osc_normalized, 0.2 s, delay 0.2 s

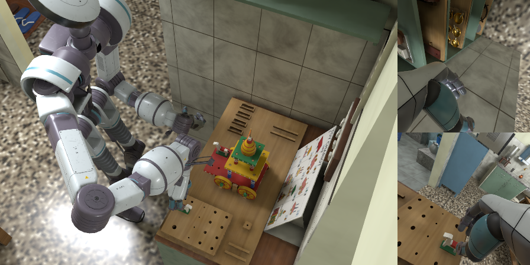R 502 -306 974, 0 0 -100, -14 -99 0, 23, tips 21 36 153, 34 80 155, 9 80 154. L 332 275 712, -44 83 -34, -71 -9 70, 56, tips 22 -19 153, 30 -96 155, 6 -96 154. Base. Camera 834 -949 2585, -19 50 -84, 95 31 -3

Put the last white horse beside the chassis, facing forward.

[0.000, 0.000, 0.000, 0.000, 0.000, 0.000, 0.61, 0.000, 0.000, 0.000, 0.000, 0.000, 0.000, 0.000, 0.000, 0.000, 0.000, 0.000, 0.000, 0.000, 0.000, 0.000, 0.06, 0.000, 0.000, 0.000, 0.000, 0.000, 0.000, 0.000, 0.000, 0.000, 0.000, 0.000, 0.000]
